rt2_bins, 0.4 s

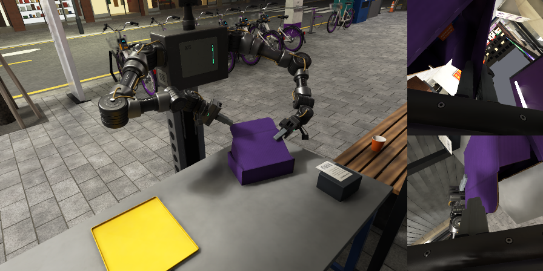R 445 -56 231, 49 69 -54, -45 -33 -83, 0. L 557 117 137, 8 -97 -23, 51 -16 84, 8. Base. Camera 1250 -659 747, -75 43 -50, 53 84 -7

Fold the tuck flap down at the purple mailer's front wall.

0 130 183 133 51 106 165 255 128 128 127 128 127 128 254 128 128 128
